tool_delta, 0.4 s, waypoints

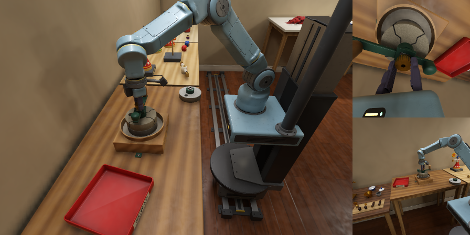R -138 390 541, -1 100 -1, 49 0 -87, 30. Base. Camera 557, -1 64 77, 100 2 0

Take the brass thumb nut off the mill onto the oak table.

R513495496500500400470 B500500500
